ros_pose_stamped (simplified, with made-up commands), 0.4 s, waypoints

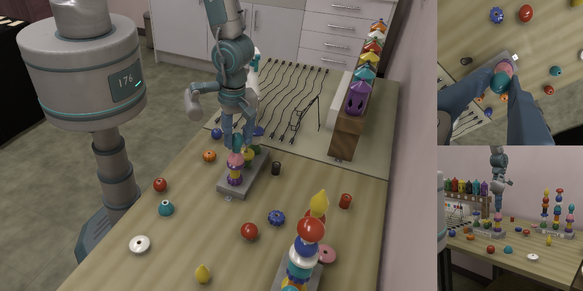R 540 -54 185, 1 -1 -100, -73 -68 0, 35. Base. Camera 829 -688 731, -36 69 -62, 89 46 0
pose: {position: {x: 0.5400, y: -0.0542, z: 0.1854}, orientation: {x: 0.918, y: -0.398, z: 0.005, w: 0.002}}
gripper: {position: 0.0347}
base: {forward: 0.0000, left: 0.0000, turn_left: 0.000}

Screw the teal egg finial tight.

pose: {position: {x: 0.5358, y: -0.0377, z: 0.1842}, orientation: {x: 0.660, y: -0.751, z: 0.000, w: 0.000}}
gripper: {position: 0.0000}
base: {forward: 0.0000, left: 0.0001, turn_left: 0.000}
